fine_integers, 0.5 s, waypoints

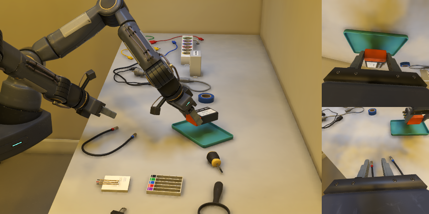R 306 340 85, 9 81 -59, 99 -11 0, 34. L 516 525 71, 13 57 -81, -97 22 0, 59. Camera 1526 -701 809, -63 67 -40, 73 69 0
30644,33966,8455,-17588,-15723,-8992,3358,51566,52540,7064,-16197,20344,5290,5936

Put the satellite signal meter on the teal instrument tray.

30691,29674,14091,-17587,-15732,-8990,3358,51583,52548,7079,-16178,20337,5308,4968
